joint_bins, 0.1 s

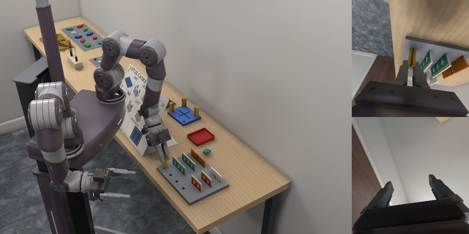R joints 62 21 44 126 -76 -89 -8, 370 -310 276, 97 24 -7, -24 97 6, 94. L joints -6 20 60 114 -24 -42 -10, 334 98 61, 39 -31 -87, 62 78 0, 17. Torso joints 835. Base. Camera 864 -1217 1238, -28 78 -56, 95 32 -2

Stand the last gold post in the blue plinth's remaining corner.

128 128 128 128 128 128 128 255 128 118 122 138 125 133 132 0 128 128 128 128
